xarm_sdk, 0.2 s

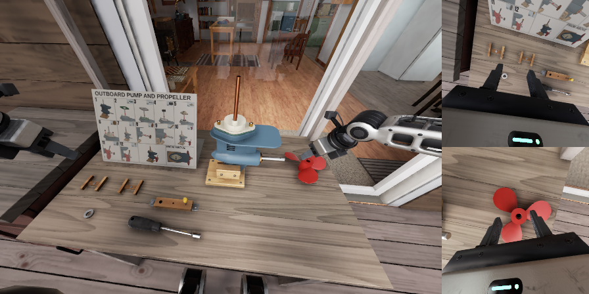R 523 -300 102, 39 9 -92, 39 -92 7, 59. L 338 440 233, 34 0 -94, 0 -100 0, 52. Base. Head 5 45. Camera 121 7 510, 71 6 -71, 9 -100 0
right.set_servo_cartesian([522.7, -299.9, 101.8, 175.7, -23.0, 24.4])
right.set_gripper_position(459)
left.set_servo_cartesian([338.0, 440.4, 233.1, -180.0, -20.1, -0.1])
left.set_gripper_position(399)
base.move(0.0, 0.0, 0.0)
head.move(5.1, 44.9)

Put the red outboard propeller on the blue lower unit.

right.set_servo_cartesian([526.8, -305.7, 90.3, 179.8, -20.3, 19.4])
